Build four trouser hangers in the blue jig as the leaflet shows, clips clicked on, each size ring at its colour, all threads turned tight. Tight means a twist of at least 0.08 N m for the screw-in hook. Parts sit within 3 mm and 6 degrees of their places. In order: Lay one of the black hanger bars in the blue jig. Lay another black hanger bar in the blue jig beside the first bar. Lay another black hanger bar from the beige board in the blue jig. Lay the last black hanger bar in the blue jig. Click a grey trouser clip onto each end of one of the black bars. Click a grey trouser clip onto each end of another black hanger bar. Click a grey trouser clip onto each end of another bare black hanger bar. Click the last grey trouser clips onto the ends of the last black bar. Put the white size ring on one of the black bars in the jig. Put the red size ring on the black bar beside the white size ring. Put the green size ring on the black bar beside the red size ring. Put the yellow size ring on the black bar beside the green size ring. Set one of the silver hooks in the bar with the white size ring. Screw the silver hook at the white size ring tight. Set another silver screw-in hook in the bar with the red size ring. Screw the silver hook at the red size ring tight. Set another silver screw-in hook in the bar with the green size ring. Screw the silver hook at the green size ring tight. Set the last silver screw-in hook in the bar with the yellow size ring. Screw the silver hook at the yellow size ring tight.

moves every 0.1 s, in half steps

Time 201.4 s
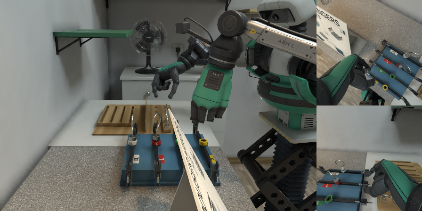C518 R506560476488582445402499520020t515523624i515572625m506543574r490540566l479540559e555539580 L523553405502577564534439572015t515475625i515432625m506456575r491459566l479461560e606526359

R502480564500490500500e542492559 L460504550488466490500e431464524
R505482562500490500500e544492557 L460504550486466489500
R506484564500490500500 L462502550485466491500
R506486566500490500500 L462504552486466489500
R504486566500490500500 L460502552488466490500
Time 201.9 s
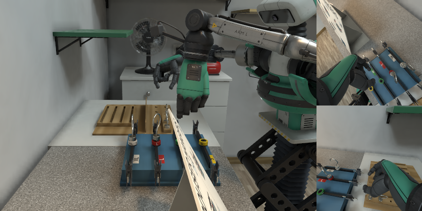C518 R507556492493582444401499511020t515523624i515572625m506543574r490540566l479539559e567537595 L512555418492585553505448585015t515475625i515432625m506456575r491459566l479461560e587517367

R504490568500490500500 L460502552488466490500
R505498570500490498500 L460502552488466490500
R507508571500488498500 L460502552486466489500e432468569
R506532566500486500500 L465506548486466489500e440466572
R503558560500482500500 L470508541487468492500e453468567
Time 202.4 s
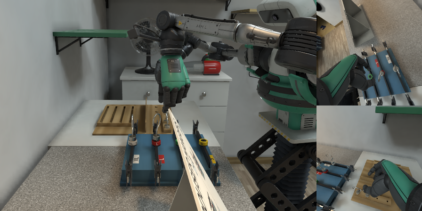C518 R508558510499582443400499501020t515523624i515572625m506543574r490540566l479539559e582536606 L502556430487591538473459587015t515475625i515432625m506456575r491459566l479461560e569510384

R501586541500482500500 L479514527489474492500e468480551
R500598522500482500500 L487514514493482495500e479484537
R501606508500484500500 L495514505496490497500e493490517
R500594502500486500500 Le499490508
R500566500500492500500 L502502500500498500500
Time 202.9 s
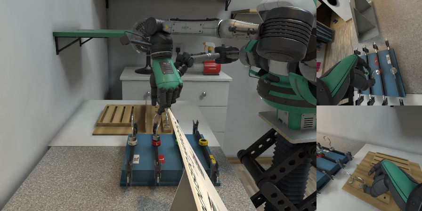C518 R508582516508582444401500486020t515523624i515572625m506543574r490540566l479539559e589541609 L498559434485594531459466585015t515475625i515432625m506456575r491459566l479461560e564506392

R500536500500496500500 L502500500e503488505
R500514500500498500500 Le503484507
hold
hold
R500500500
hold
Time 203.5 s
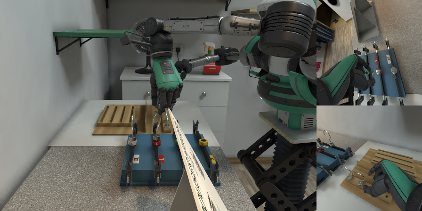C518 R509587516509582444401500484020t515523624i515572625m506543574r490540566l479539559e588542608 L499559434485594531459466585015t515475625i515432625m506456575r491459566l479461560e565504393

R500500500
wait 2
L498514498500500498500
L498530498499498496500t500496500i500502500
L498542498i500504500
L500542500500506498500i500501500e494510501
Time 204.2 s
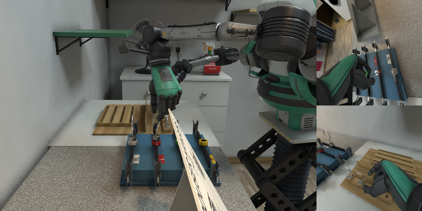C518 R508587516509582444401500484020t515523624i515572625m506543574r490540566l479539559e588542608 L498565433487594530458467584011t515471625i515434625m506456575r491459566l479461560e564506393

L498530500502546500500t500493498i500505499m500500498r500500499l500500499e504504491
L496512499502586500500t500499500i499500500m500500499e512504480
L494502499502610500500t500495499i500505499m500500499e520504471
L494500501504614501500t501491498i501509498m500500497r499500497l500500497
L491500502504614501500t500502500i500500501m500500501r499500501l500500501
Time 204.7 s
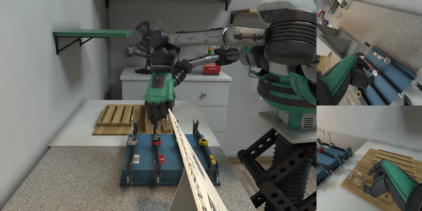C518 R509587516509582444401500484020t515523624i515572625m506543574r490540566l479539559e588542608 L498568433514594532531465588000t516464623i516441624m506456572r490460564l478461558e567507388

L493500503502614500500t499505501r500500501e517512473
L493500503502614500500t499508502i499494502m500500502l500500502
L495498505504614501500t499505501m500500501e514512478
L497498508504614501500t499503500i500498500l501500500
L499498508504616501500
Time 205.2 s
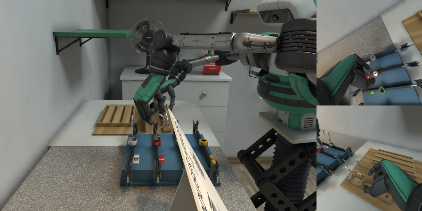C518 R509587516509582444401500484020t515523624i515572625m506543574r490540566l479539559e588542608 L497568434536593507591463521012t516472625i515435626m506456574r490460566l479461560e570511382

L501500506504616501500t498501500e502522488
L501500504504614501500t498500500i499500500
L503500505504614501500t498499500i500501500
L505500507504614501500e489518506
L507500505504614501500t499498500
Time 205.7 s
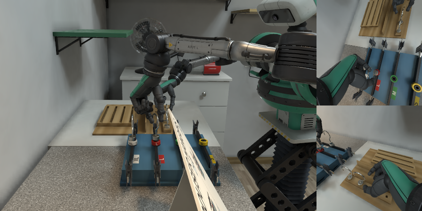C518 R509587516509582444401500484020t515523624i515572625m506543574r490540566l479539559e588542608 L497568434526593475565464433011t514472625i515435626m506456574r490459566l479461560e569516381

L507500505502614500500i500501499
L508500503502614498500
L508500501502616498500t500498499i500501499e477514524
L508498499504616501500e477506526
L506496499504600501500
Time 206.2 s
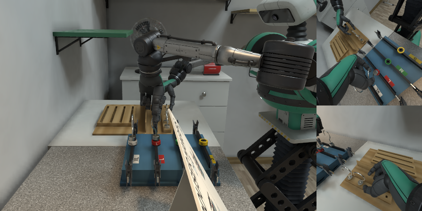C518 R508586516509582444401500484020t515523624i515572625m506543574r490540566l479539559e588542608 L498568435494594466478466409009t515470624i515437625m506456575r490459566l479461560e564520386

L502490500500520500500t500498499
L496484501498434500500t500496499i500502500m500500499
L492474499496384499500t500498500i500501500e523476476
L492472499498374500500t501503501i500497501e527472476
L492474497498372502500t500507501i499494501m500500501e526470478
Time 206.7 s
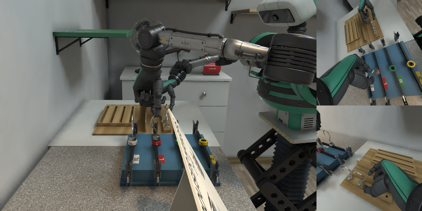C518 R509587516509582444401500484020t515523624i515572625m506543574r490540566l479539559e588543608 L497563434517593469539464415008t515469624i516436625m506456574r490459566l479461560e566517384

L492476497498372502500e523470484
L495480495498374500500e520470490
L497490493498374500500e515470497
L497494493496372499500i500499500
L498496491496372499500
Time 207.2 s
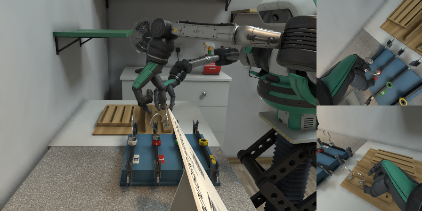C518 R509587516509582444401500484020t515523624i515572625m506543574r490540566l479539559e588542608 L497560434537593496592463489015t515474624i515432626m506456575r490459566l479461560e571510382

L501498492496374499500
L503500492496374501500e494472521
L505500495496374501500e489472528
L505500495496372499500
L507508497496372499500e480488533
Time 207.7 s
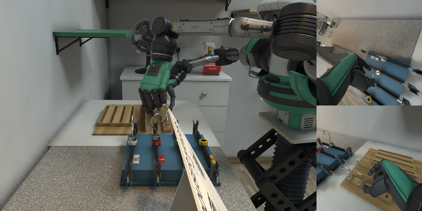C518 R509587516509582444401500484020t515523624i515572625m506543574r490540566l479539559e588543608 L497560433517594530541465584015t515474624i515432626m506456575r490459566l479461560e569504387

L507520497496382499500t500497500i500504500e480492531
L506534499498424500500i500504499m500500499
L504544501500476498500t501492498i501509498m500500497r500500498l500500498
L498534500502544498500t500499500i500502500m500500499r499500500l500501500
L494516501504596501500t501496499i501505499r500500499l500500499e515512472
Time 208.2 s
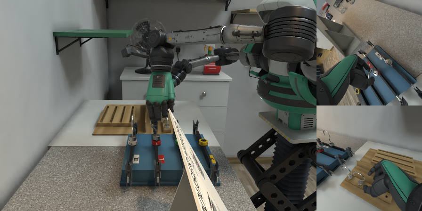C518 R508587516509582444401500484020t515523624i515572625m506543574r490540566l479539559e588542608 L498568433511594533520465592007t515469624i515438625m506456573r490460565l479461559e566506390

L493504503504622501500t500502501i500497501m500500502r500500501l500500501e520510469
L495500505504626503500t500501501
L495500507504626501500t499501501i499497501
L495498507504626501500i499498500e515520474
L497500508504626501500e512518480
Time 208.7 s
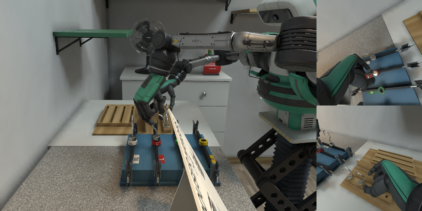C518 R508587516509582444401500484020t515523624i515572625m506543574r490540566l479539559e588542608 L497568434537593507590463522010t516471625i515436625m507456575r490460566l479461560e570510383

L501498506504626503500e503524486
L503500507504628501500t498500499i500501500
L503500505504628501500e492526499
L505500505504626501500
L507498505504626501500t498500500
